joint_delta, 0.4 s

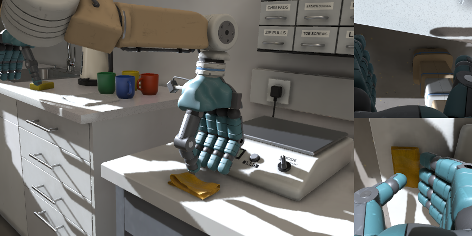R joints 36 45 43 -143 92 169, 524 -607 910, -8 0 -100, 98 -19 -8, 22, tips 0 -25 180, 43 22 183, 14 22 183, -14 22 183, -43 22 183. L joints 50 14 60 16 -108 98, 654 241 997, 0 0 -100, 0 -100 0, 156, tips 0 97 180, 43 -93 183, 14 -93 183, -14 -93 183, -43 -93 183. Torso joints 642. Camera -77 -928 1172, 81 53 -24, 55 -84 3

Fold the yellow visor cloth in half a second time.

R494502511504505504501t500499501i500500500m500500500r500500500l500500500 L499500503500499500500
